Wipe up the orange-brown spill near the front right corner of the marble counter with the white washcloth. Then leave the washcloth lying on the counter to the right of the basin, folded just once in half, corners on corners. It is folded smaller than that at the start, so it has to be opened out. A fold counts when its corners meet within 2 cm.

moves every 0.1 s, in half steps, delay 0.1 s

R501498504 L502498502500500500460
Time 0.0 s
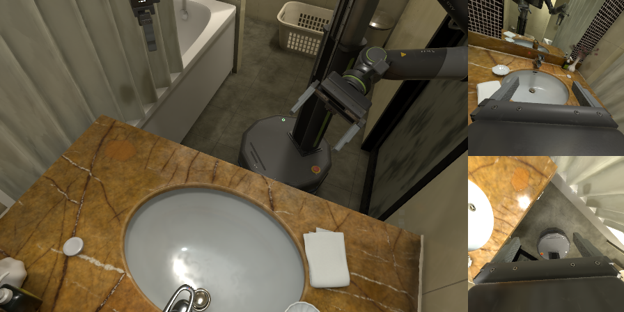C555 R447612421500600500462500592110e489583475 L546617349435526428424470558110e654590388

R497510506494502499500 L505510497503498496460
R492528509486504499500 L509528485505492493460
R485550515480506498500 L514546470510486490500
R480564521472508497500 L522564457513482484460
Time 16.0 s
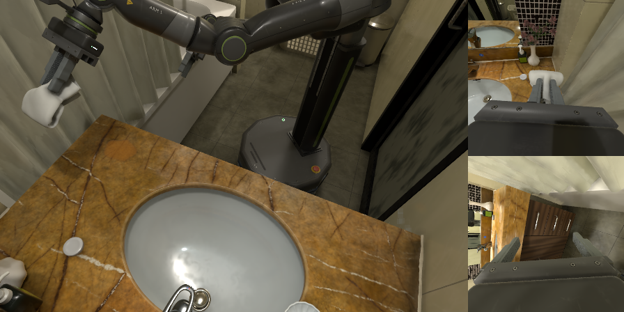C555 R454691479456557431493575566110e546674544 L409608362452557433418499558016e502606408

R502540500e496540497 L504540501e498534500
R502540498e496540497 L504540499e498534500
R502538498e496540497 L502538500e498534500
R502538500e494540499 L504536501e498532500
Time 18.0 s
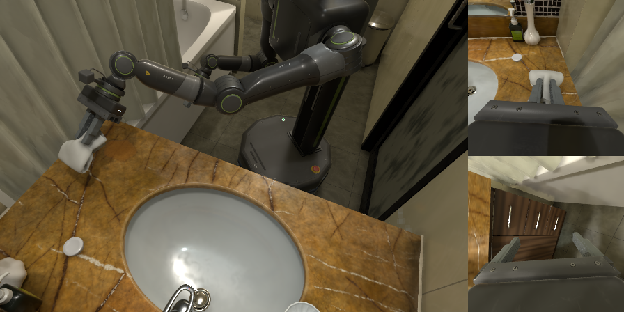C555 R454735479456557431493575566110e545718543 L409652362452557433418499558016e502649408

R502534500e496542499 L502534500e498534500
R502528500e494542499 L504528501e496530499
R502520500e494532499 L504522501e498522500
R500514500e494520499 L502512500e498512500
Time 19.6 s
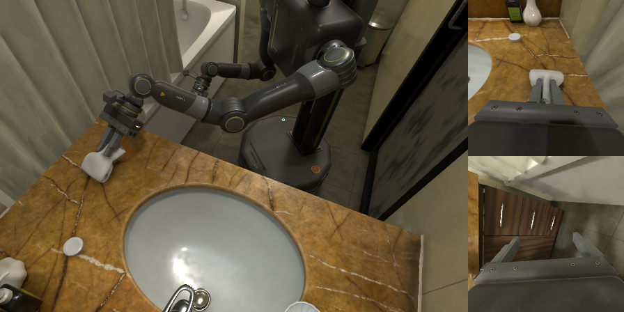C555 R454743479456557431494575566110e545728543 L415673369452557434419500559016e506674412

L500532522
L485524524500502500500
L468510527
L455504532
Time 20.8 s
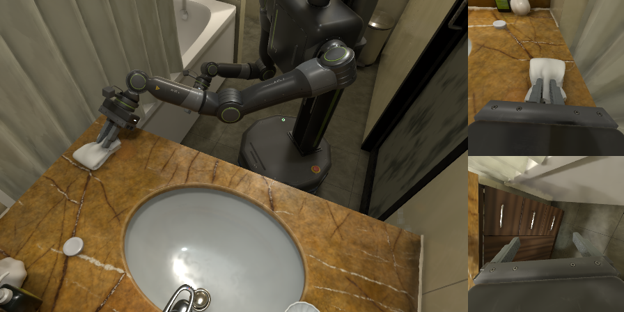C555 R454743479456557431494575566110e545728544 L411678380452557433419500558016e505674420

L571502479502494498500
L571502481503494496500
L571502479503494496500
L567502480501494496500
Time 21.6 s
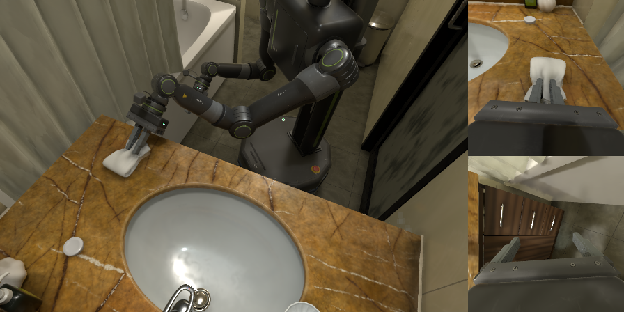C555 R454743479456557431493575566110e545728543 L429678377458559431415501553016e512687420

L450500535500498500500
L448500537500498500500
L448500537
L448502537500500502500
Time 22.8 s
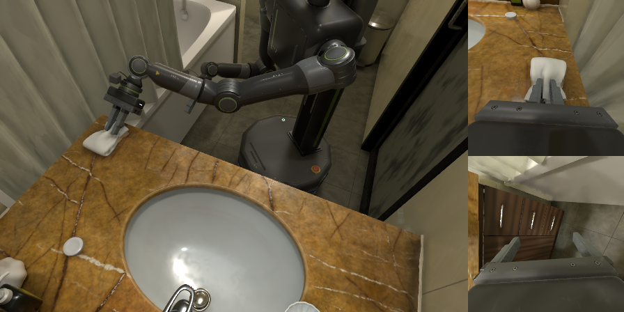C555 R454743479456557431494575566110e545728543 L413678393463558427411500546015e503671430

L555502488500490498500
L549502489500492498500
L532502490500494498500
L516502493
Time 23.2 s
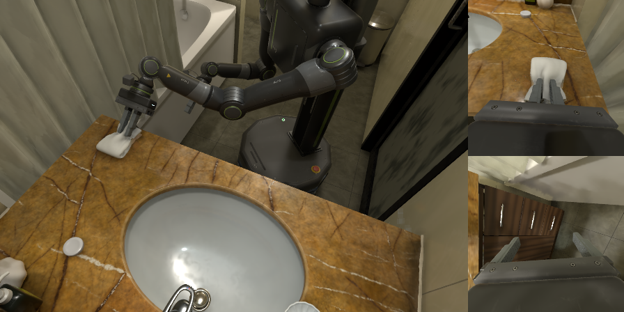C555 R454743479456557431493575566110e545728543 L422678391466558426409500542015e506679430

hold
hold
L527500489
L550500481502498498500
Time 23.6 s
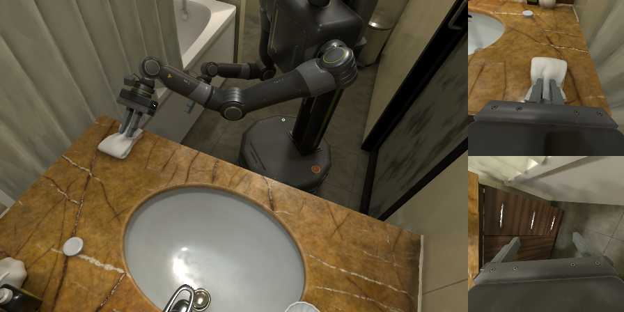C555 R454743479456557431494575566110e545728543 L424678391466558426409500541015e507680430

L560502475
L557502470
L555502466500498498500
L554502462
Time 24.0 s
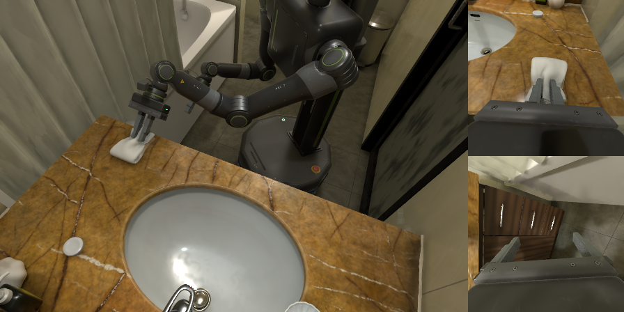C555 R454743479456557431493575566110e545728543 L435678385467559427409500541015e512688429

L548502462
L541500469
L528500481500500498500
hold
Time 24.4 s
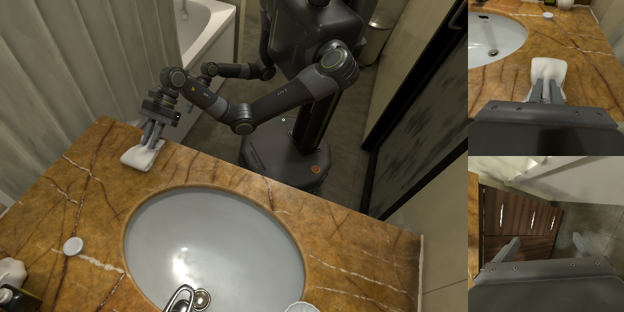C555 R454743479456557431493575566110e545728543 L442678380467559427409500541015e516693425

L507502495500498498500
hold
hold
L484500507500502500500
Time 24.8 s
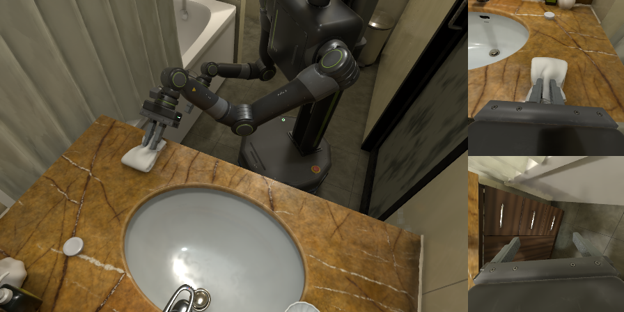C555 R454743479456557431493575566110e545728543 L442678380467560427409500541015e515693425

L464500518500506500500
L452500525500508500500
L450500529500508502500
L450500529500508502500
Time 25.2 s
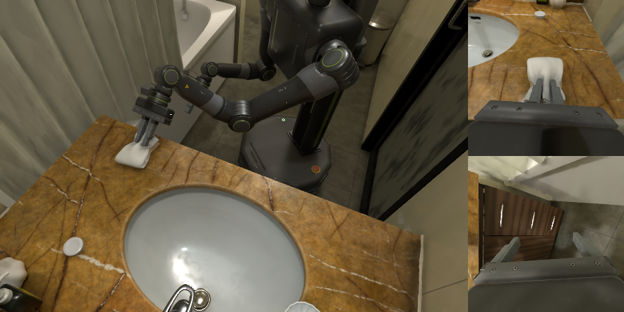C555 R454743479456557431493575566110e545728543 L433678385464559428411501545015e512688427

L450500527500508500500
L455500524500508502500
L461500521500506502500
L479500512
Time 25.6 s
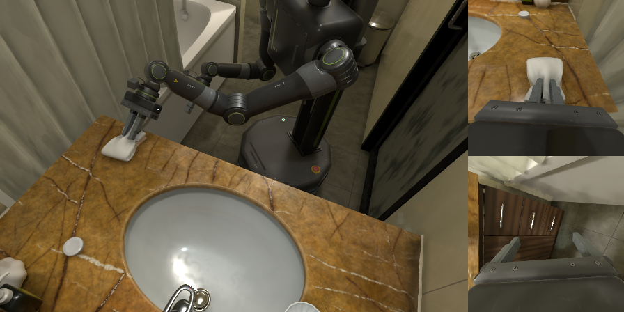C555 R454743479456557431493575566110e545728543 L422678390461558429413501549015e508682429

L493500505
hold
hold
L502500498500502500535
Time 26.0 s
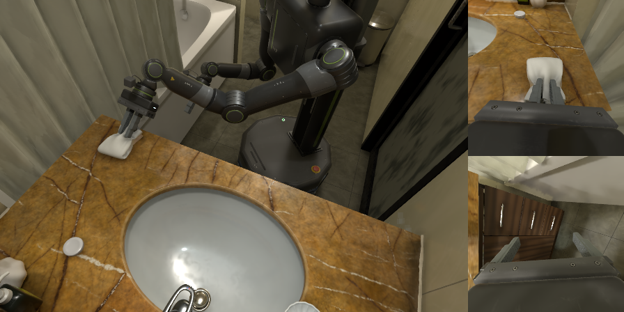C555 R454743479456557431493575566110e545728543 L421678391460558429413501549015e507681429

L502498498
L504496499
hold
L502496498
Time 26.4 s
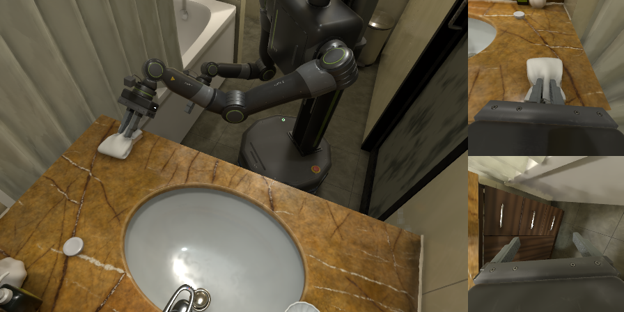C555 R454743479456557431494575566110e545728543 L421678391460558429413501550025e507681430

L502492498502500500503
L506474499502500500495
L509456504500500502495
L512448521
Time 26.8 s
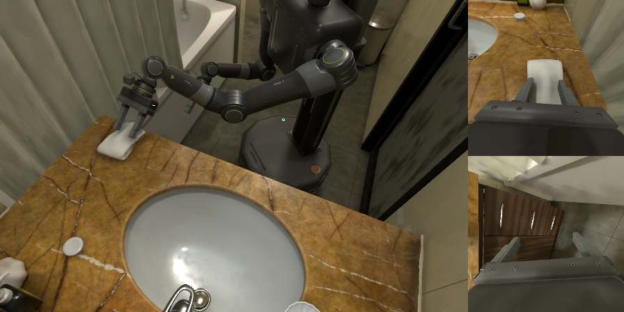C555 R454743479456557431493575566110e545728543 L422673391460559430413500550048e506679429

L515452538500500500495
L516460544500500498494
L513472539500500498495
L508484522500498500495
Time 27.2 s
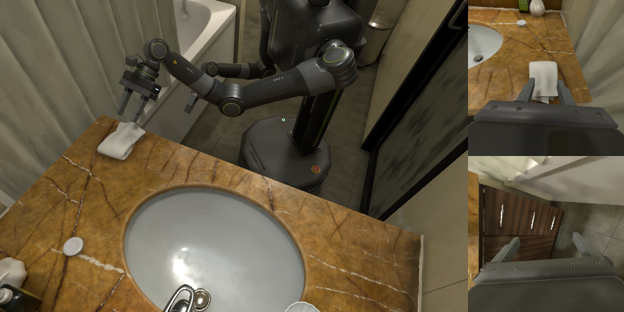C555 R454743479456557431493575566110e545728543 L425665400460559430414501550045e505676434

hold
L504498499502500500495
hold
L502500498500500500495
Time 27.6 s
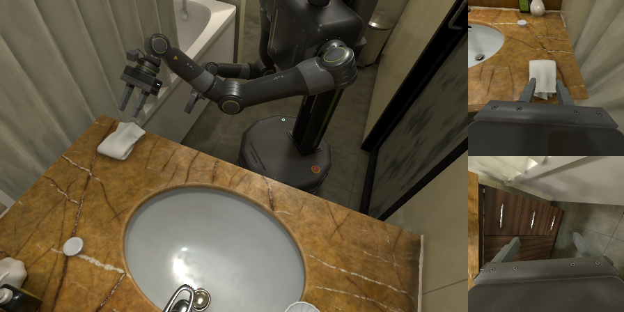C555 R454743479456557431494575566110e545728543 L425664401460559430413500550041e505675435

hold
L502498500500500500495
hold
hold
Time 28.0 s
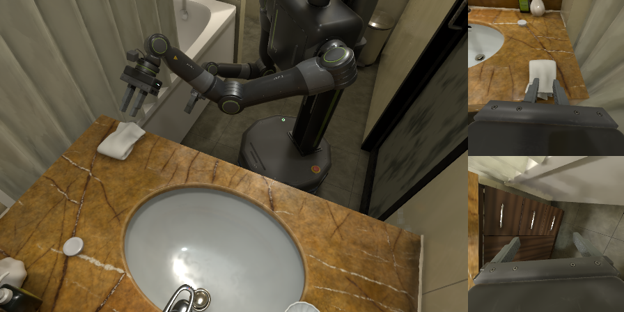C555 R454743479456557431494575566110e545728543 L425664401460559430413501550036e505675435

hold
L502500498500500502497
hold
L504498499500500500500
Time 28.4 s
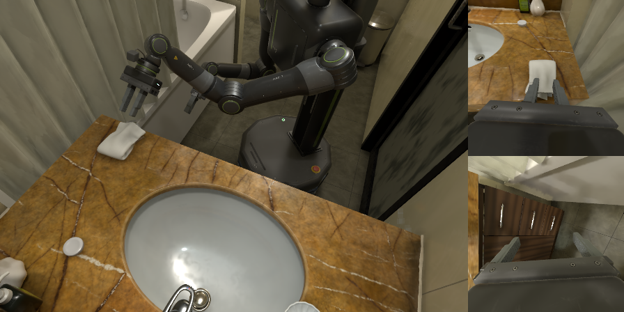C555 R454743479456557431494575566110e545728543 L425664400460559430413500550028e505676435

hold
L502498500
hold
L499510494
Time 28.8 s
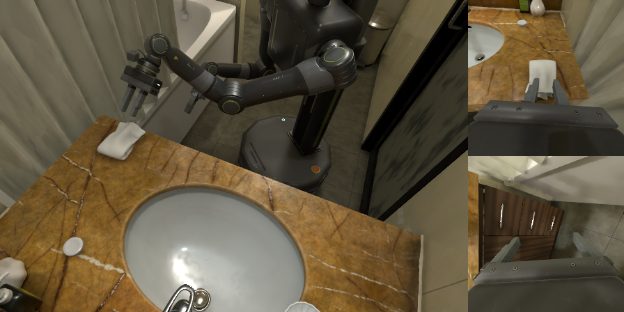C555 R454743479456557431494575566110e545728543 L425664401460559430413500550028e505676435

L495528483
L492540478
L493538482
L496532487
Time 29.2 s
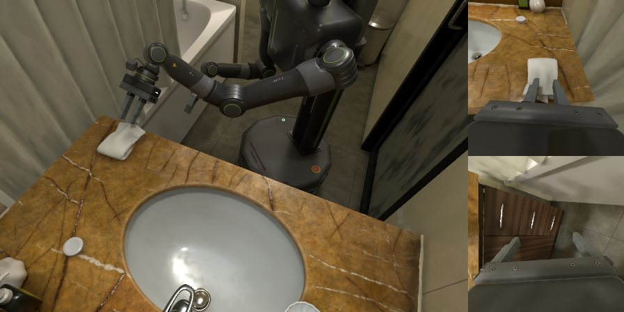C555 R454743479456557431494575566110e545728543 L423671397460559430413501550028e506678433

L500526492
L501526494
L501526496
L500518498
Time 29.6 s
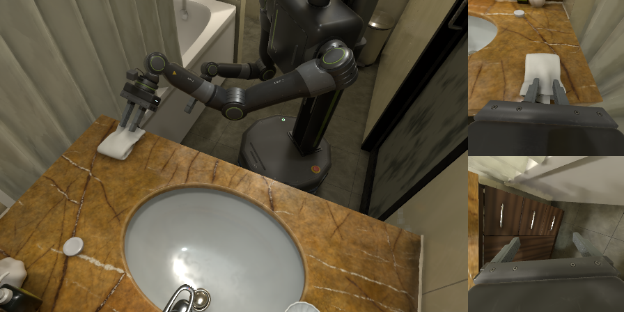C555 R454743479456557431493575566110e545728543 L422677396460559430413500550028e508681433

L502508498
hold
hold
L502502498500500500495
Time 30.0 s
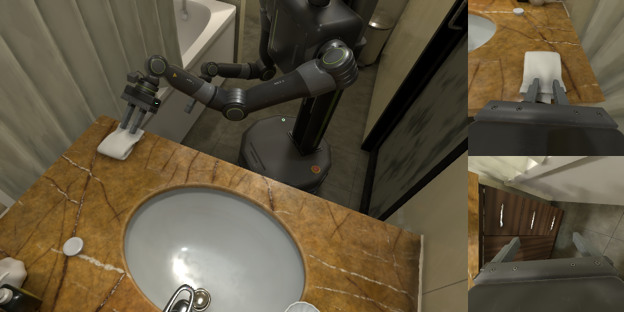C555 R454743479456557431494575566110e545728543 L422678396460559430413500550028e508682433

hold
hold
hold
L502502500502500500495
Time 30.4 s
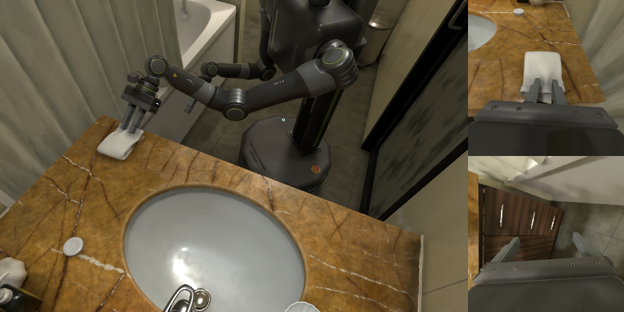C555 R454743479456557431493575566110e545728543 L422678396460558429413501550024e508682433

hold
L502502498500500500495
hold
L502502500500500500495
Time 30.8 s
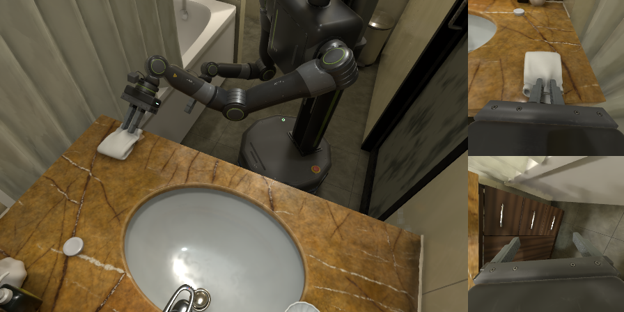C555 R454743479456557431493575566110e545728543 L422678396460558429413500550015e508682433

hold
L502502500502500498496
hold
hold
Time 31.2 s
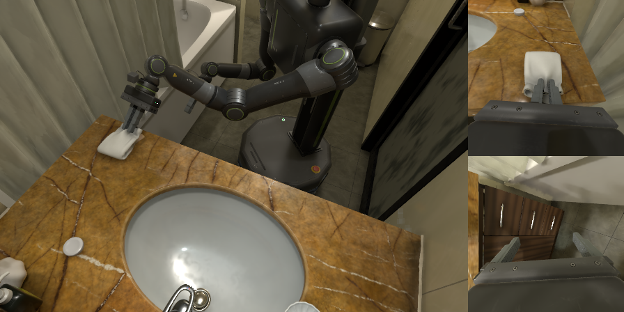C555 R454743479456557431493575566110e545728543 L422678396460559429413501549010e508682433

hold
L502502498500502500497
hold
L502502500502500500500
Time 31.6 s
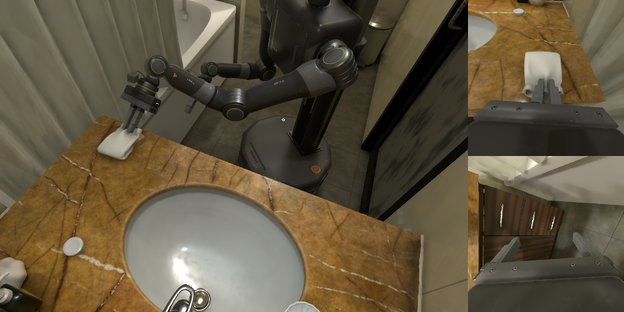C555 R454743479456557431493575566110e545728543 L422678396460558429413501550009e508682433

hold
hold
L498478489
L494452480500500500500
